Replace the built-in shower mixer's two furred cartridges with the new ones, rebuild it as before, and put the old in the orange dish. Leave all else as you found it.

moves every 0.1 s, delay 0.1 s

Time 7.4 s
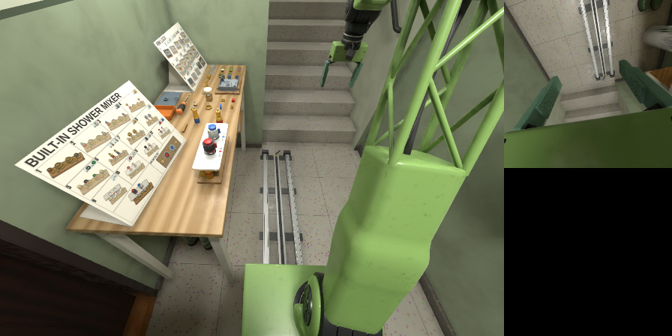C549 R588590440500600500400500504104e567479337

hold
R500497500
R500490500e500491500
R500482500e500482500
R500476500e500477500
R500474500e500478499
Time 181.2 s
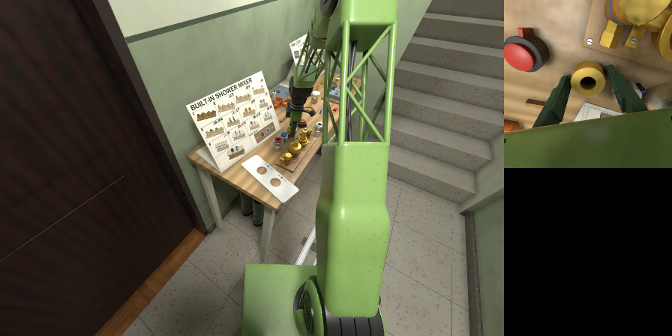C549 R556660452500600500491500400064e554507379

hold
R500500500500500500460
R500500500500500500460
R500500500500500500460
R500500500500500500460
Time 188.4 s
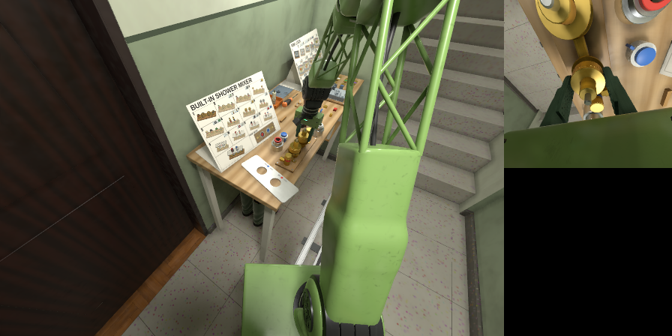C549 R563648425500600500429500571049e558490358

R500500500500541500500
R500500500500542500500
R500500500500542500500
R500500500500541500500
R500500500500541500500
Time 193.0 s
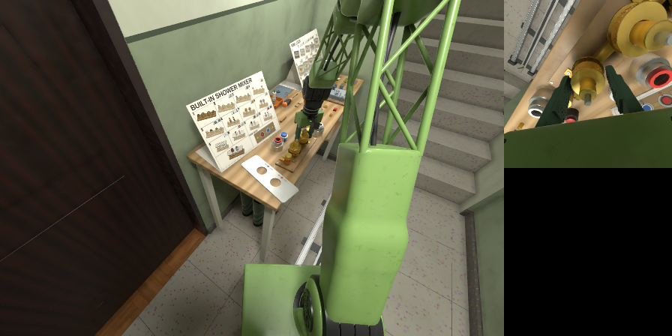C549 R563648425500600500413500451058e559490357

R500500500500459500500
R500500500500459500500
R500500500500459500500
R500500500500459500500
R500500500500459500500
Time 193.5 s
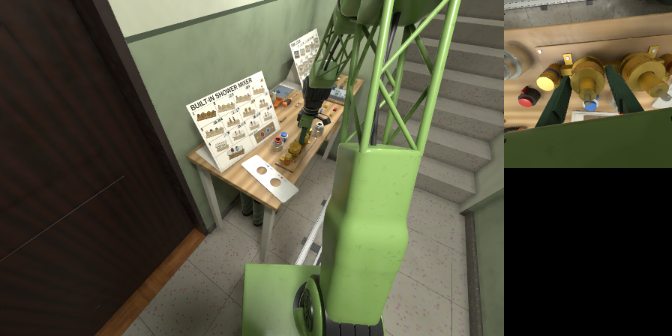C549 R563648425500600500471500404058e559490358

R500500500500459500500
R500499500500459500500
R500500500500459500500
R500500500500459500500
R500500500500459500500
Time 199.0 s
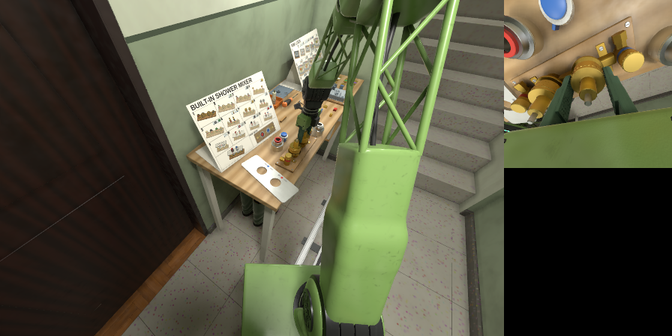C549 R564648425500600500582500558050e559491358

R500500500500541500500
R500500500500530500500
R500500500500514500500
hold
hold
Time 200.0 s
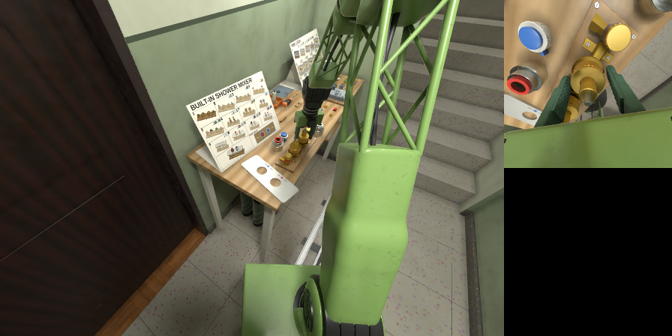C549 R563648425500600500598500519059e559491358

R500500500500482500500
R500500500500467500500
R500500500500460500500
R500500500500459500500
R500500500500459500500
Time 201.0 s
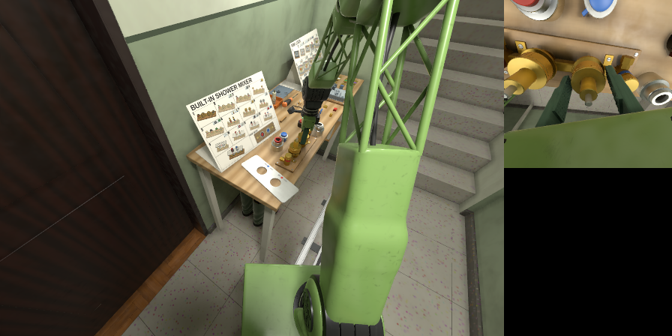C549 R563648425500600500506500600058e558491358

R500500500500459500500
R500500500500459500500
R500500500500459500500
R500500500500459500500
R500500500500459500500
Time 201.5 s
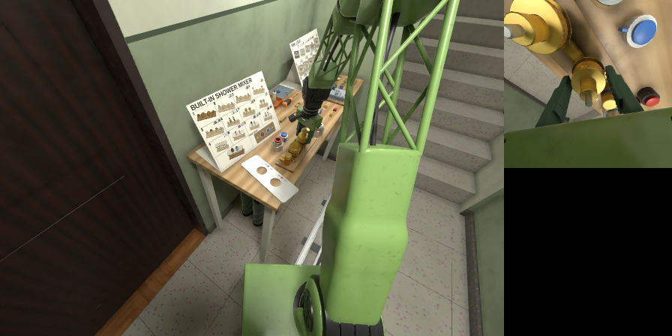C549 R563648425500600500435500576058e558491358

R500500500500459500500
R500500500500459500500
R500500500500459500500
R500500500500459500500
R500500500500459500500
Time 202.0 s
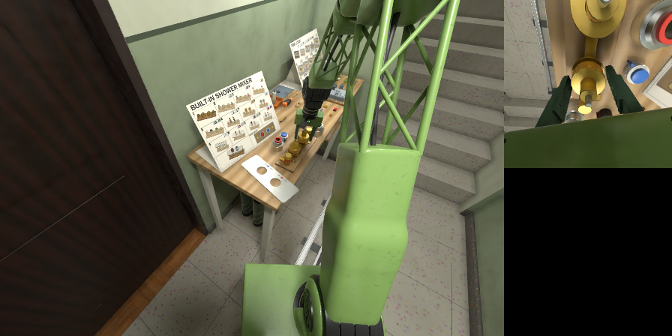C549 R563648425500600500401500511058e559491358

R500500500500459500500
R500500500500459500500
R500500500500459500500
R500500500500459500500
R500500500500459500500
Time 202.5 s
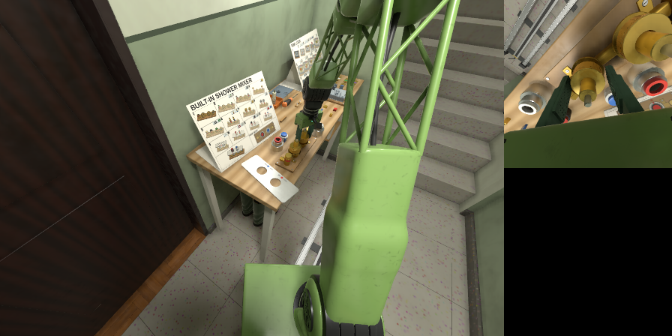C549 R563648425500600500416500445058e559491358

R500500500500459500500
R500500500500459500500
R500500500500459500500
R500500500500459500500
R500500500500459500500
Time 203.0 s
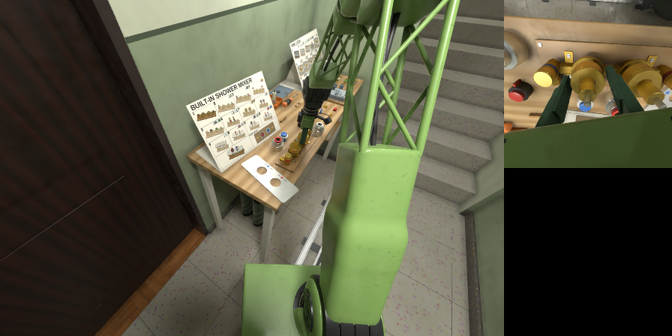C549 R563648425499600500485500401058e559491358

R500500500500459500500
R500500500500459500500
R500500500500459500500
R500500500501459500500
R500500500501459500500
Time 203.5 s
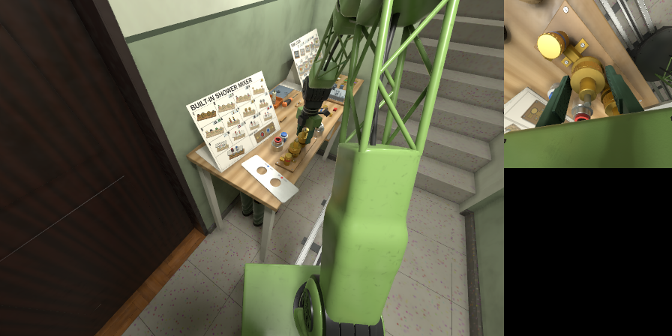C549 R563648425500600500557500418058e559491358

R500500500500459500500
R500500500500459500500
R500500500500466500500
R500499500500481500500
R500500500
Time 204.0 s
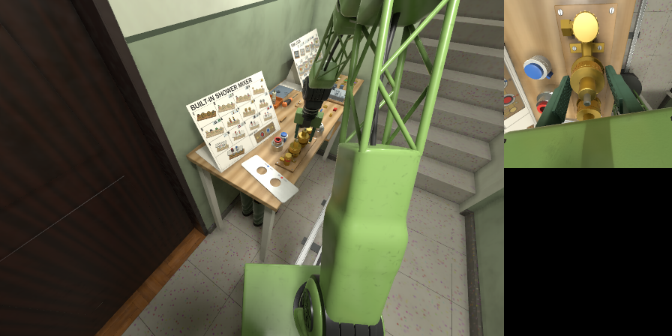C549 R563648425500600500594500467058e559491358

hold
hold
R500500500500500500460
R500500500500500500460
R500500500500500500460
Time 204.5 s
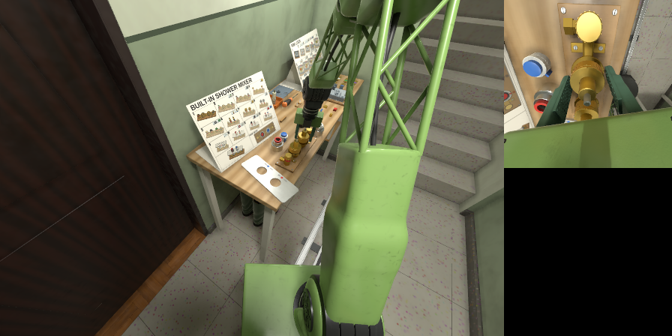C549 R563648425500600500595500467050e559491358

R501500500500501500490
R501500500500501500490
R501500500500500500490
R500500500500506500500
R500500500500522500500
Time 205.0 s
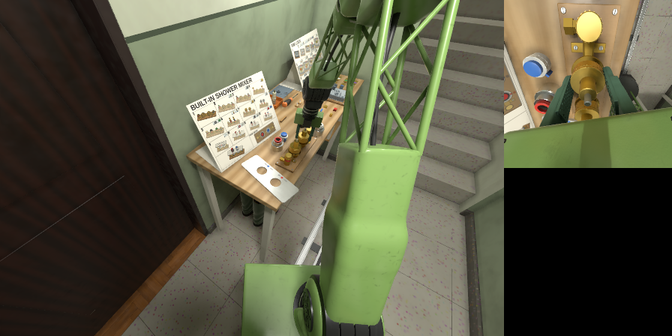C549 R563648425500600500593500464050e559491358

R501500500500535500500
R501501500500540500500
R501501500500541500500
R501501500500542500500
R501501500500542500500
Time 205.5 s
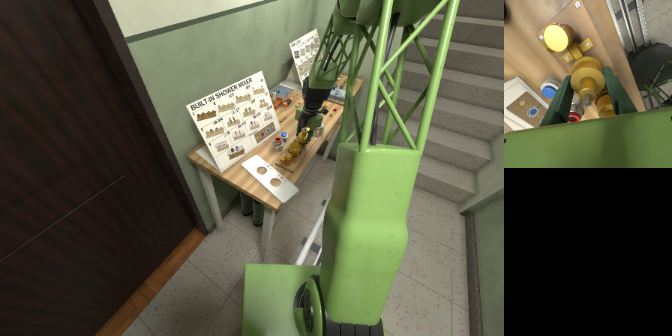C549 R563648425500600500547500412050e559491358

R501500500500541500500
R501500500500541500500
R501500500500542500500
R501500500500542500500
R501500499500541500500
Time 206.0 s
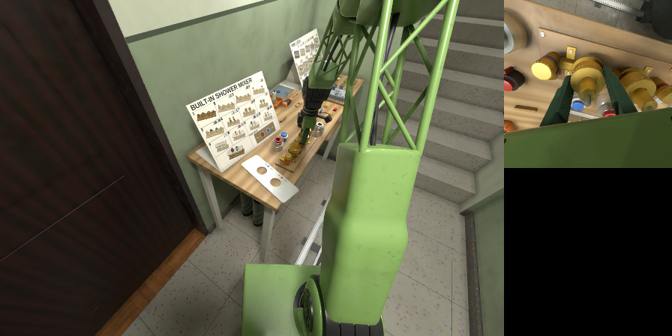C549 R563648425500600500473500404050e559491358

R501500499500541500500
R501500499500541500500
R501500499500542500500
R501500499499542500500
R501500499499541500500
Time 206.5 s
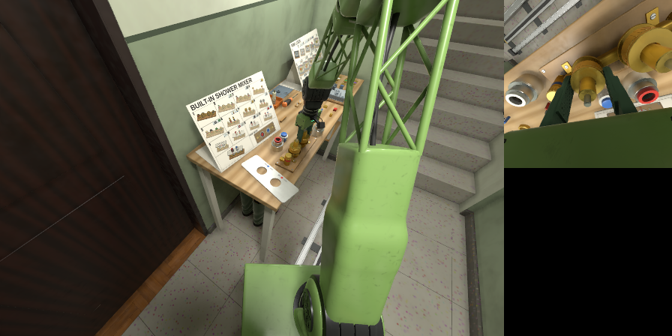C549 R563648425500600500414500449050e559491358

R501500499500541500500
R501500499500541500500
R501500499500542500500
R500500499499542500500
R500500499499541500500
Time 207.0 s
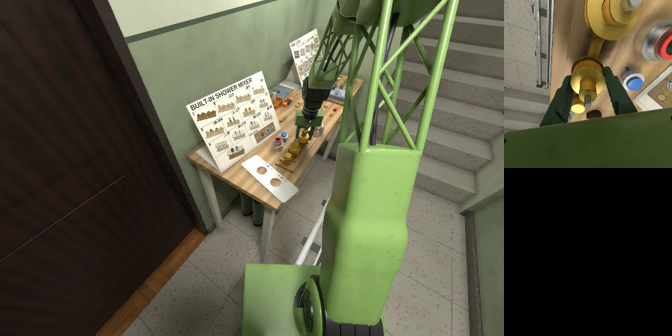C549 R563648425500600500403500522050e558491358

R500500499500541500500
R500500499500541500500
R500500499500541500500
R500500499500541500500
R500500499500541500500
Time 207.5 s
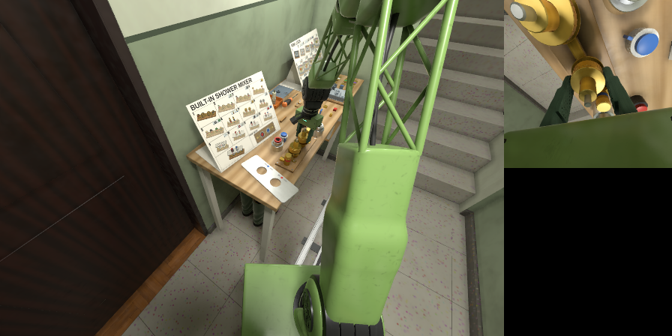C549 R564648425500600500445500583050e558491358

R500500499500541500500
R500500499500542500500
R500500499500542500500
R500500500500541500500
R500500500500541500500
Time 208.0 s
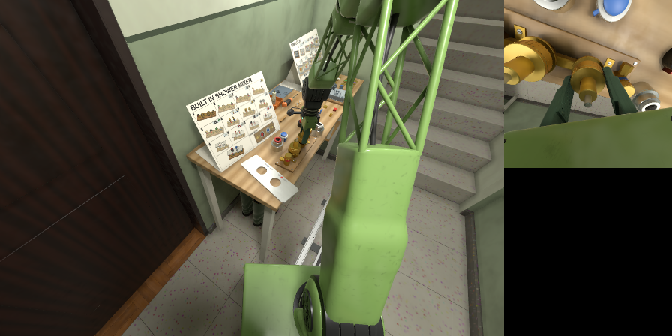C549 R564648425500600500518500598050e559491358

R500500500500541500500
R500500500500541500500
R500500500500541500500
R500500500500541500500
R500500500500541500500
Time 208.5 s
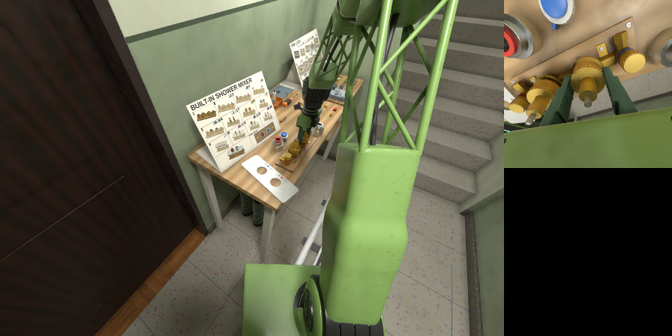C549 R564649425500600500581500559050e559491358

R500500500500541500500
R500500500500532500500
R500500500500516500500
hold
hold
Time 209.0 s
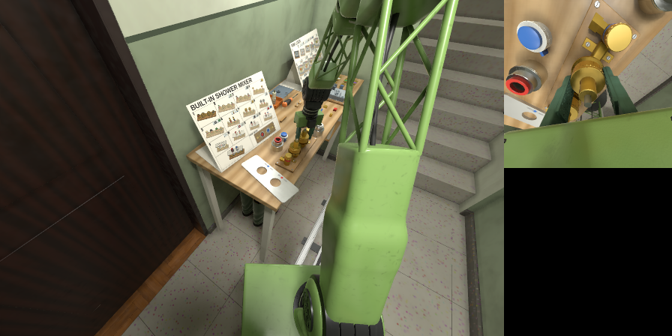C549 R563649425500600500598500518050e559491358

R500500500500500500510
R500500500500500500508
hold
hold
R500500500500497500500
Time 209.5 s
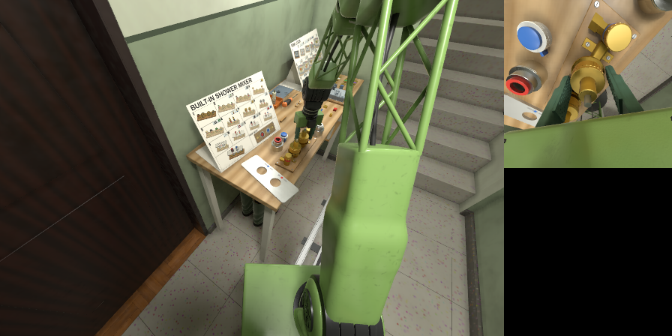C549 R563649425500600500598500518058e559491358

R500500500500482500500
R500500500500467500500
R500500500500459500500
R500500500500458500500
R500500500500458500500
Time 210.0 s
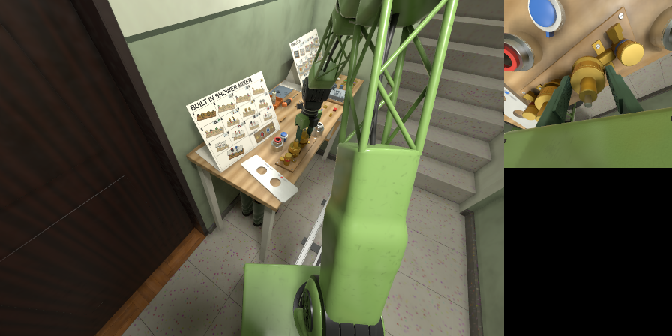C549 R564649425500600500578500562058e559491358

R500500500500458500500
R500500500500458500500
R500500500500458500500
R500500500500457500500
R500500500500457500500
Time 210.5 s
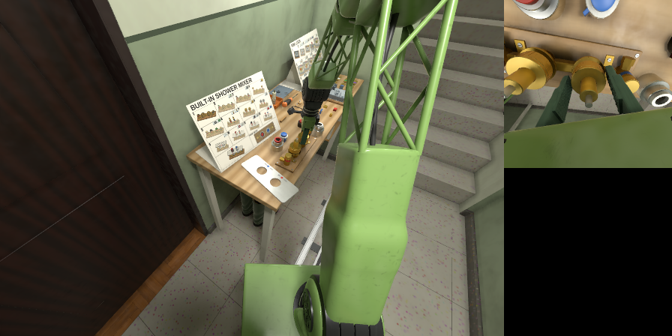C549 R564649425500600500504500600058e558491358

R500499500500458500500
R500499501500458500500
R500500500500458500500
R500501500500463500500
R500500500500479500500
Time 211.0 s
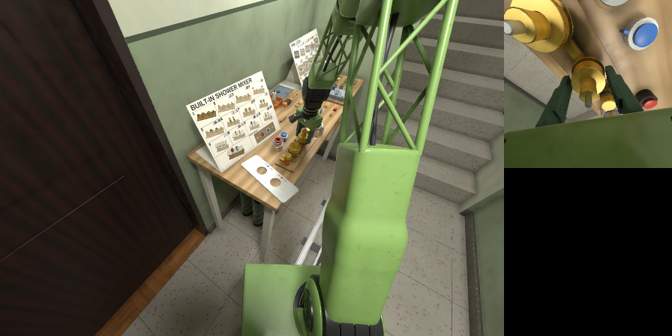C549 R563649425500600500434500575058e558491358

R500500500500493500500
R500500500
hold
R500500500500501500485
hold
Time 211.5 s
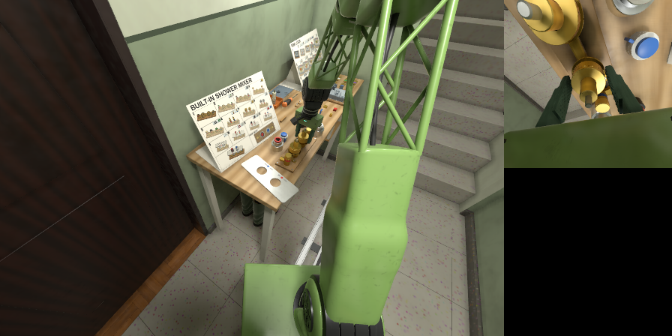C549 R564649425500600500429500571057e558491358

hold
hold
R500500500500505500500
R501500500500520500492
R501500500500534500500
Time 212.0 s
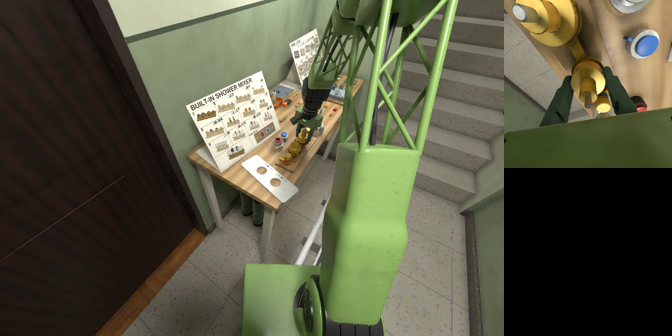C549 R563649425500600500439500579050e558491358

R500500500500540500500
R500500500500541500500
R501500500500541501500
R501500500500541501500
R501500500500541500500
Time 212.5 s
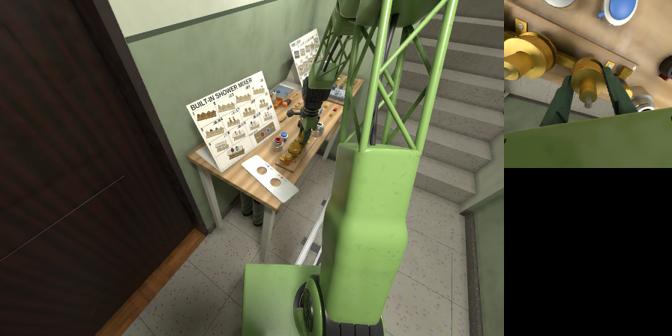C549 R563649425499600500502500600050e559491358

R501500500500541499500
R501500500500540500500
R501500500500536500500
R501500499500531500500
R501500499500529500500
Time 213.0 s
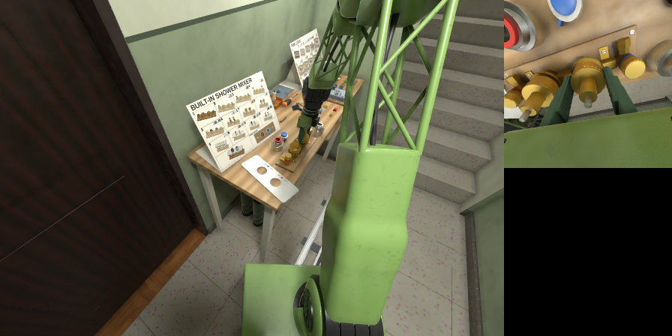C549 R563649425500600500570500572050e559491358

R501500499500527500500
R500500500500518500500
R500500500499508500500
hold
hold
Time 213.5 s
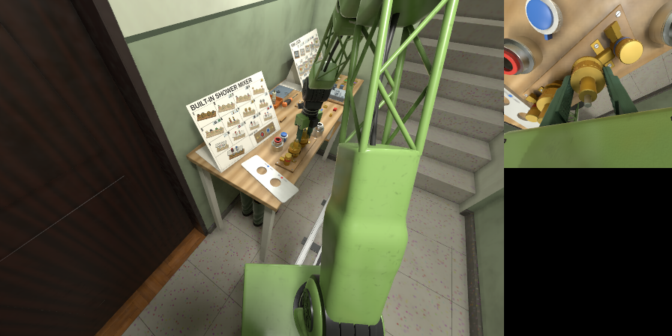C549 R564649425500600500586500551050e559491358

R500500501500510500500
R500500501500519500500
R500500500500522500500
R500500500500522500500
R500500500500515500500
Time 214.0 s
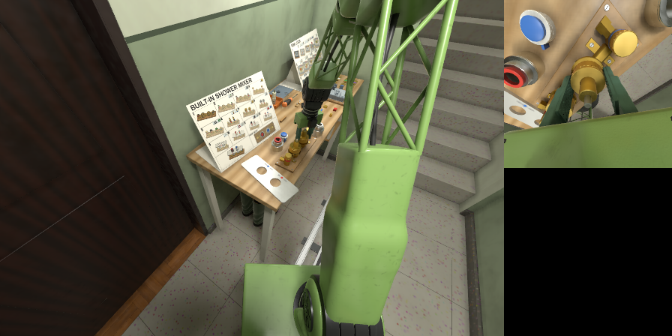C549 R563649425500600500597500526050e559491358

hold
hold
R500500500500501500514
hold
hold
